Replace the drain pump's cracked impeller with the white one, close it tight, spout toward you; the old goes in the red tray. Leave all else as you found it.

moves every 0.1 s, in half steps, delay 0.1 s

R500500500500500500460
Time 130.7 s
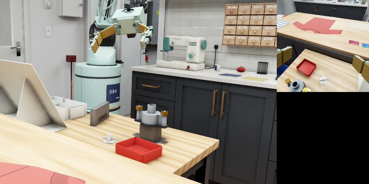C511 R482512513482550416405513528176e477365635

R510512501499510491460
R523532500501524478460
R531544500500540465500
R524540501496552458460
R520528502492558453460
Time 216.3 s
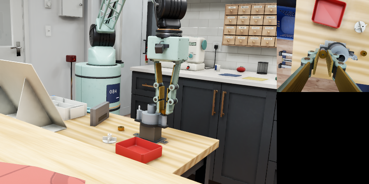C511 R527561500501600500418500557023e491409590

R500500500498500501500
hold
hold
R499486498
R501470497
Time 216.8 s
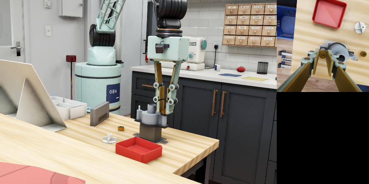C511 R527560500500600500418500557023e491408590

R505456485497500499500
R512460469493500500500
R523496449494500499500
R531540432494500499500
R532580429
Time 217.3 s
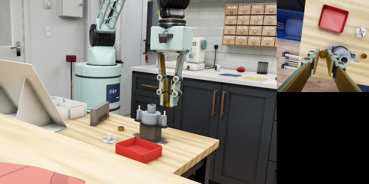C511 R531556490501600497418502557023e493413588

R527592441497500499500
R519598458499500498500
R511602472500498500500
R505590485500498500500
R503570493
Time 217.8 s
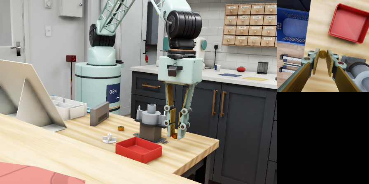C511 R535581480499600500417499556023e498437575

R501546497
R500528500
R500510500
hold
hold
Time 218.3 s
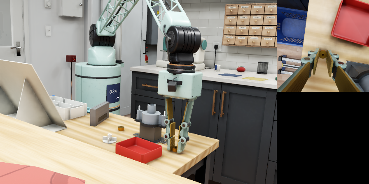C511 R536588480500600499417501556023e499440574

hold
R498500501502500499513
hold
hold
R502500499
hold
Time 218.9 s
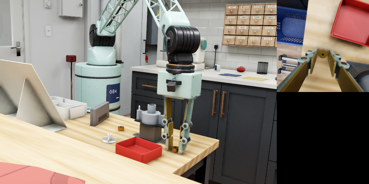C511 R535587480501600500417501556036e498441573

hold
hold
hold
R500476500498500501514
R499448503496502505500
R497424507488504519500
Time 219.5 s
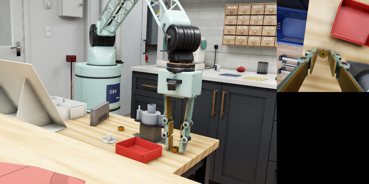C511 R536583480500600498418501557044e499437575

R493424511480504536500
R491430515472504546500
R488438519466504549500
R486446523464502548500
R485450526462498545500
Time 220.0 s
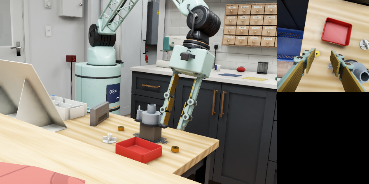C511 R532566484468591475421489561050e512422590

R481452530460494541500
R480458536461490536500
R479462539462486530500
R474468542464482525500
R473472544467480518500
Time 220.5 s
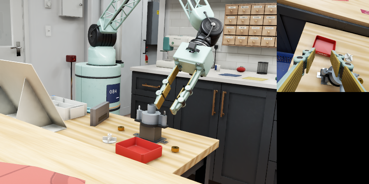C511 R526555493452566443418489556050e521410605

R474476546471476511500
R473478547476474503500
R469484552481474495500
R470500554489478493500
R473522547497486495500
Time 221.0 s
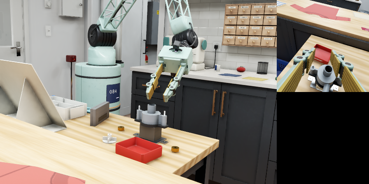C511 R519550506468551420407500537050e517399612

R479534531502494499500
R489524516503498501500
hold
hold
hold
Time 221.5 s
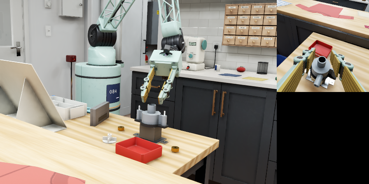C511 R516554510472552419406500533050e516399611

R499520498503502501500
R499538498503504501500
R498542497503502501500
R500528500
R500514500
